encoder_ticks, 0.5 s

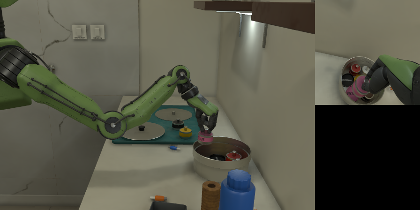R joints 45 31 79 -98 47, 617 -461 144, 7 5 -100, 47 -88 -1, 2, tips 16 33 125, 16 57 126, 7 44 67, -10 41 60. Torso joints 690. Base. Camera -165 -1216 585, 57 76 -31, 80 -59 1
2557,2400,2946,936,2578,2,16,33,125,16,57,126,7,44,67,-10,41,60,690,0,0,2048

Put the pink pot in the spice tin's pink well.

2487,2384,2885,1059,2608,0,15,40,123,17,51,124,7,44,68,-10,41,61,690,0,0,2048
